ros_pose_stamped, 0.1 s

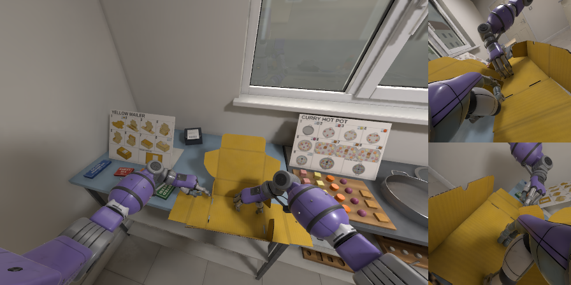R 479 -43 797, 0 1 -100, -7 100 1, 65, tips 17 4 124, 21 83 125, 4 85 125, -12 86 122. L 485 189 809, 7 -34 -94, -24 91 -35, 0, tips 33 -78 94, 29 -110 121, 6 -40 64, -10 -38 59. Base. Camera 138 20 1395, 78 19 -60, 24 -97 0
right_pose: {position: {x: 0.4789, y: -0.0429, z: 0.7967}, orientation: {x: -0.036, y: 0.999, z: 0.007, w: 0.001}}
right_gripper: {position: 0.0649}
right_thumb: {thumb_x: 0.0173, thumb_y: 0.0042, thumb_z: 0.1238}
right_index: {index_x: 0.0208, index_y: 0.0834, index_z: 0.1252}
right_middle: {middle_x: 0.0043, middle_y: 0.0848, middle_z: 0.1250}
right_ring: {ring_x: -0.0124, ring_y: 0.0862, ring_z: 0.1218}
left_pose: {position: {x: 0.4853, y: 0.1887, z: 0.8094}, orientation: {x: -0.127, y: 0.976, z: -0.176, w: 0.014}}
left_gripper: {position: 0.0000}
left_thumb: {thumb_x: 0.0327, thumb_y: -0.0777, thumb_z: 0.0944}
left_index: {index_x: 0.0292, index_y: -0.1104, index_z: 0.1210}
left_middle: {middle_x: 0.0055, middle_y: -0.0398, middle_z: 0.0636}
left_ring: {ring_x: -0.0098, ring_y: -0.0378, ring_z: 0.0587}
base: {forward: 0.0000, left: 0.0000, turn_left: 0.000}

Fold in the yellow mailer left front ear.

right_pose: {position: {x: 0.4766, y: -0.0441, z: 0.7853}, orientation: {x: -0.037, y: 0.999, z: 0.010, w: -0.002}}
right_gripper: {position: 0.0494}
right_thumb: {thumb_x: 0.0152, thumb_y: 0.0099, thumb_z: 0.1240}
right_index: {index_x: 0.0209, index_y: 0.0845, index_z: 0.1253}
right_middle: {middle_x: 0.0042, middle_y: 0.0849, middle_z: 0.1260}
right_ring: {ring_x: -0.0125, ring_y: 0.0860, ring_z: 0.1218}
left_pose: {position: {x: 0.4887, y: 0.2096, z: 0.8089}, orientation: {x: -0.132, y: 0.978, z: -0.160, w: -0.012}}
left_index: {index_x: 0.0293, index_y: -0.1101, index_z: 0.1209}
left_middle: {middle_x: 0.0055, middle_y: -0.0399, middle_z: 0.0635}
left_ring: {ring_x: -0.0097, ring_y: -0.0373, ring_z: 0.0585}
base: {forward: -0.0001, left: 0.0001, turn_left: 0.000}
